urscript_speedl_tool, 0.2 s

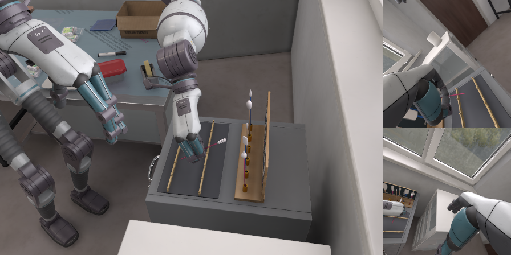R -207 381 442, 0 100 0, 83 0 -57, 119, tips 21 -14 152, 30 130 154, 6 130 155. L -26 671 590, 28 95 -14, 1 15 99, 0, tips 24 -47 133, 28 -66 136, 9 -54 85. Camera 1492, -5 69 72, 100 7 0

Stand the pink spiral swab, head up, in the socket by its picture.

speedl(in_tool([0.000, 0.000, 0.000, 0.00, 0.00, 0.00]), a=5) # right
rq_move(0) # right
set_thumb([0.000, 0.000, 0.000]) # right
set_index([0.000, 0.000, 0.000]) # right
set_middle([0.000, 0.000, 0.000]) # right
speedl(in_tool([-0.144, 0.083, -0.016, 0.10, -0.69, 0.04]), a=5) # left
rq_move(255) # left
set_thumb([0.000, 0.000, 0.000]) # left
set_index([0.000, 0.000, 0.000]) # left
set_middle([0.000, 0.000, 0.000]) # left
